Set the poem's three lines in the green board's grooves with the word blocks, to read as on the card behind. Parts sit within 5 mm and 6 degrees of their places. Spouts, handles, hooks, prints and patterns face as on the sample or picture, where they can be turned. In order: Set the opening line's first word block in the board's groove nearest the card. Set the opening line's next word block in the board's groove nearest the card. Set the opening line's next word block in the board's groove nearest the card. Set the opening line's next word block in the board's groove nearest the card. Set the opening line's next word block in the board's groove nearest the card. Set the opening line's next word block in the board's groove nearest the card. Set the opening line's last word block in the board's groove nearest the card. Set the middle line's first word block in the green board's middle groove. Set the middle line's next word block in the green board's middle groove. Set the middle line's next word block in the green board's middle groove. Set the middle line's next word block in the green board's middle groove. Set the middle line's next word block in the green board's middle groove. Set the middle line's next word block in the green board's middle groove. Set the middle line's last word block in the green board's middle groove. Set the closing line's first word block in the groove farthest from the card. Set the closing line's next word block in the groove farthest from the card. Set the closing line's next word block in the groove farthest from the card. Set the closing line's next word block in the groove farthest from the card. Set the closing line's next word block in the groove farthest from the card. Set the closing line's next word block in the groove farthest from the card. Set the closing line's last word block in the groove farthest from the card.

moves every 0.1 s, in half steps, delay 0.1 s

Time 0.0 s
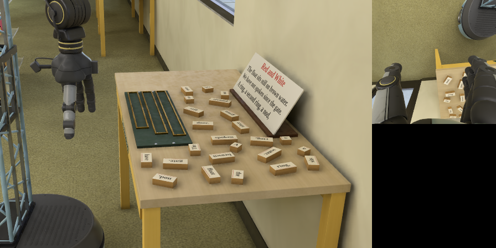C522 R426619557500600500497500600152t500408676i530590678m500590678r470590678e371460603

hold
B500500497
B500500491
B500500481
R497500499 B500500470
B500500460
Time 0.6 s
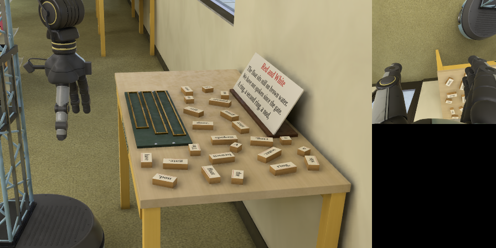C522 R418619553500600500501500600152t500408676i530590678m500590678r470590678e365460602

R497500499 B500500452
R497498499 B500500444
B500500437
B500500431
R498500501 B500500426
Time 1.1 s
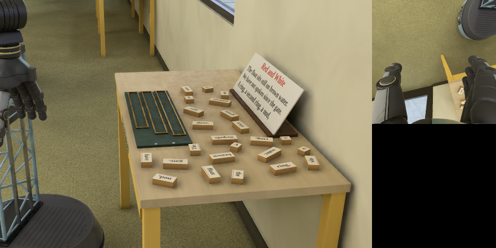C522 R383619540500600500522500598152t500408676i530590678m500590678r470590678e341460598

B500500422
R498500501 B500500420
B500500419
B500500419
B500500420
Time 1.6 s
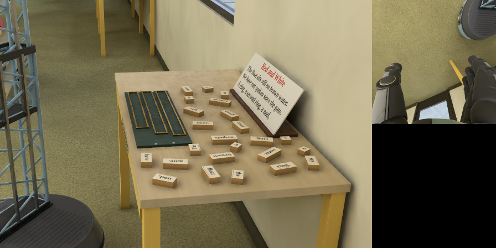C522 R331619533500600500548500588152t500408676i530590678m500590678r470590678e307460601

B500500423
B500500428
B500500433
B500500439
R502500499 B500500446
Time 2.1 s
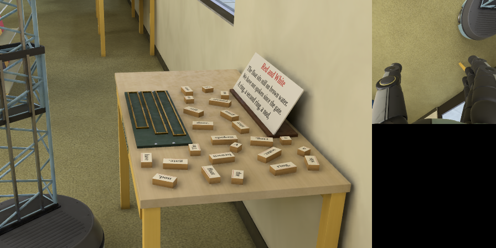C522 R285619540500600500568500573152t500408676i530590678m500590678r470590678e278460612

B500500455
B500500464
R504498500 B500500474
B500500484
R504500500 B501500493
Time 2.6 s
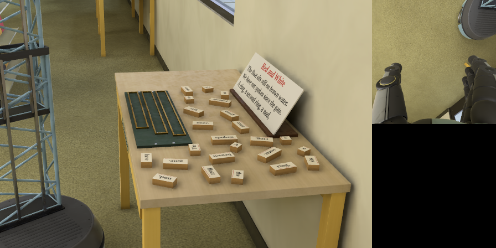C522 R265619547500600500576500565152t500408676i530590678m500590678r470590678e267460618

B508500499
R502500499 B519500501
B533500501
B545500501
B555500501
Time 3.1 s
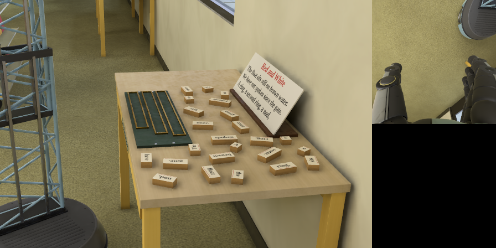C522 R272619538500600500577500564152t500408676i530590678m500590678r470590678e274460610

B562500501
B566500500
B568500500
B566500501
B562500501
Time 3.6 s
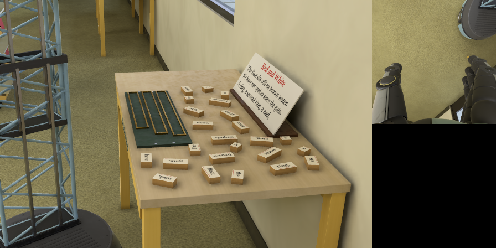C522 R292619515500600500577500564152t500408676i530590678m500590678r470590678e291460590

B554500501
B544500500
B532500500
B518500500
B506500502
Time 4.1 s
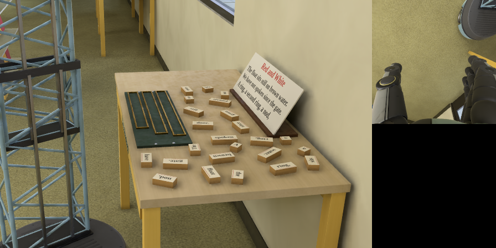C522 R307620497500600500577500564152t500408676i530590678m500590678r470590678e309460569

B500500506
B500500514
B500500522
R507500496 B500500530
B500500537
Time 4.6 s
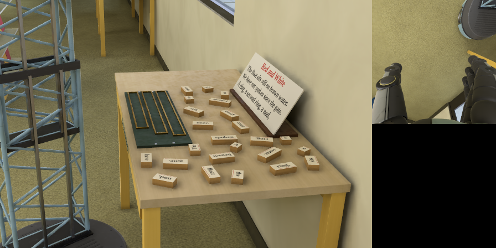C522 R317619493500600500573500569152t500408676i530590678m500590678r470590678e315460565

R501498502 B500500545
B499500552
B500500558
R503500501 B500500563
B500500568
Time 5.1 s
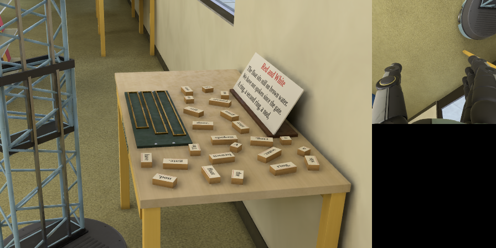C522 R351619485500600500559500581152t500408676i530590678m500590678r470590678e335460555

B500500573
B500500577
B500500580
B500500582
B500500583
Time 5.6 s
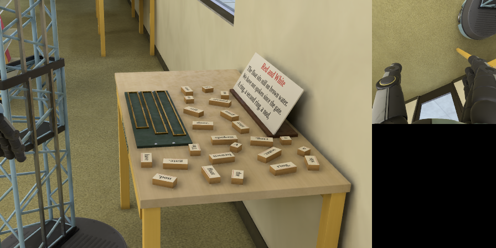C522 R402619485500600500534500594152t500408676i530590678m500590678r470590678e368460548

B500500584
B500500584
B500500583
B500500581
B500500578
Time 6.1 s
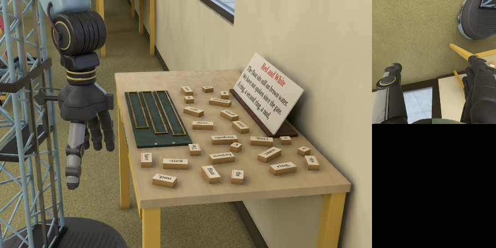C522 R450619498500600500508500600152t500408676i530590678m500590678r470590678e396460549

B500500575
B500500571
B500500566
B500500561
B500500555
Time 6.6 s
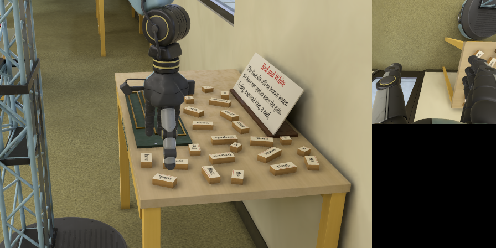C522 R493619524500600500481500598152t500408676i530590678m500590678r470590678e431460561

B500500549
R499498498 B500500542
B500500534
B500500526
R497500499 B500500518
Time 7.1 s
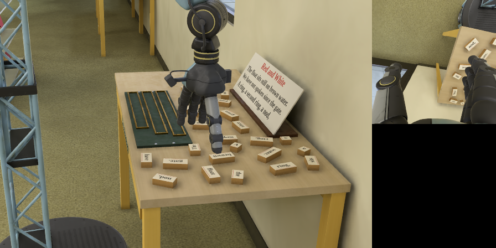C522 R512619542500600500467500595152t500408676i530590678m500590678r470590678e446460569

B500500511
R496500497
hold
hold
hold
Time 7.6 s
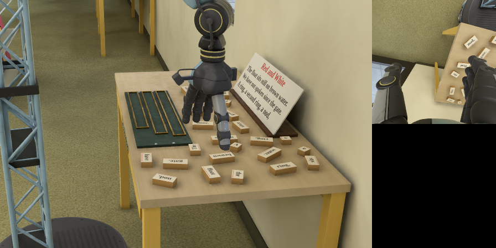C522 R514619544500600500465500594152t500408676i530590678m500590678r470590678e447460570

hold
Ri500505498r500505498
Ri500516492r500516492
Ri500522488r500522488
Ri500522486r500522486
Ri500516489r500516489
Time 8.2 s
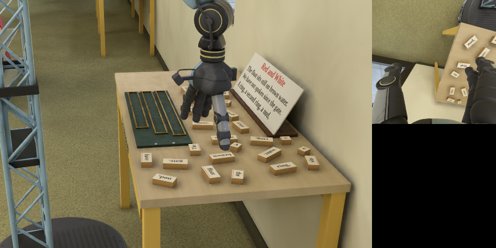C522 R514619544500600500466500594152t500407676i530611667m500590678r470611667e447460570

Ri500512491r500512491
Ri500508494r500508494
Ri500505496r500505496
hold
R501498502i500501499r500501499
Re497502504
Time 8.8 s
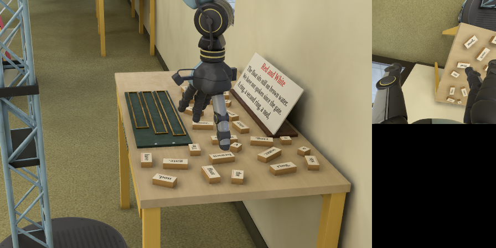C522 R514619544500600500466500594152t500407676i530624657m500590678r470624657e447460570

hold
Re491506505
Re488506504
R498500501e487512505
Re488510507
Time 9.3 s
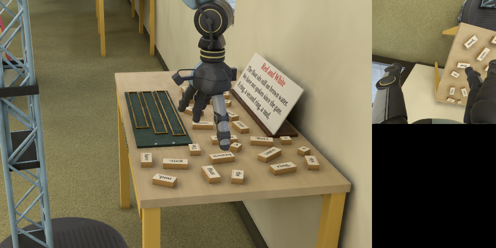C522 R514619544500600500466500594152t500407676i530624657m500590678r470624657e445461571

R498498501e486512508
Re486514508
Re486514508
R500500500e486516508
Re486516508
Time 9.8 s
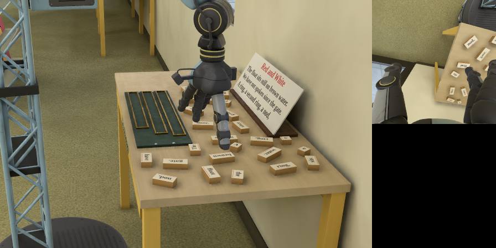C522 R514619544500600500465500594152t500407676i530624657m500590678r470624657e442464573

Re489516508
R500500500e490514507
R500500500e492512506
Re495510503
hold
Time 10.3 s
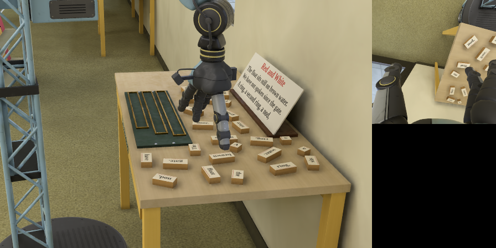C522 R514619544500600500466500594152t500407676i530624657m500590678r470624657e439468575

hold
hold
hold
R500502504t500502500m500498500
R499506512t500506500m500494500
R498510526t500509500m500491500
